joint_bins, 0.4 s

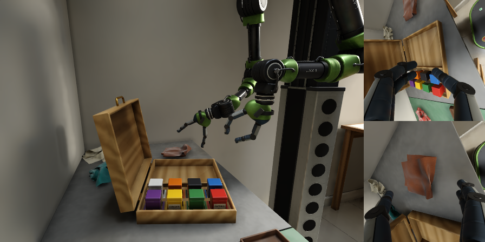R joints -41 -22 90 -81 -52 -78, 398 -135 93, 48 -14 -87, -84 22 -50, 126, tips 0 -74 146, 12 73 147, -12 74 147. L joints 5 -40 129 1 -89 -30, 291 192 203, 59 -28 -76, -69 31 -65, 30, tips 0 24 145, 12 -23 146, -12 -23 147. Torso joints 832. Base. Camera 530 827 399, -8 -97 -22, -100 9 0

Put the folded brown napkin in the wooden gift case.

140 131 132 148 137 107 242 128 130 127 128 125 127 128 126 127 128 128 128 128 128 128 60 128 128 128 128 128 128 128 128 128 128 128 128 128
